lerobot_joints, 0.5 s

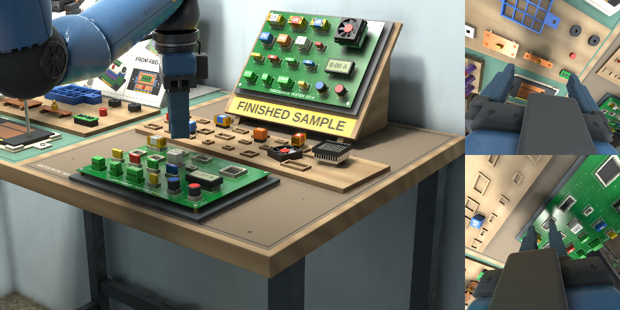R joints -5 3 103 0 -106 52, 450 -181 879, -1 0 -100, -72 -69 0, 23. L joints -5 16 101 0 -111 13, 532 174 956, 9 -1 -100, 14 -99 2, 94. Torso joints 747. Base. Camera -413 -874 1217, 78 53 -33, 56 -83 -2
{"right_j1.pos": -5.3, "right_j2.pos": 3.2, "right_j3.pos": 102.8, "right_j4.pos": 0.1, "right_j5.pos": -106.4, "right_j6.pos": 51.6, "right_grip.pos": 25, "left_j1.pos": -5.3, "left_j2.pos": 15.6, "left_j3.pos": 100.8, "left_j4.pos": -0.1, "left_j5.pos": -111.3, "left_j6.pos": 13.3, "left_grip.pos": 100, "t1.pos": 746.6, "forward.pos": 0.0, "left.pos": 0.0, "turn_left.pos": 0.0}

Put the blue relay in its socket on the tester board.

{"right_j1.pos": -10.8, "right_j2.pos": 18.6, "right_j3.pos": 82.3, "right_j4.pos": 0.1, "right_j5.pos": -100.6, "right_j6.pos": 94.7, "right_grip.pos": 25, "left_j1.pos": -5.3, "left_j2.pos": 15.6, "left_j3.pos": 100.9, "left_j4.pos": -0.1, "left_j5.pos": -111.4, "left_j6.pos": 13.3, "left_grip.pos": 100, "t1.pos": 746.6, "forward.pos": -0.1, "left.pos": -0.1, "turn_left.pos": 0.0}
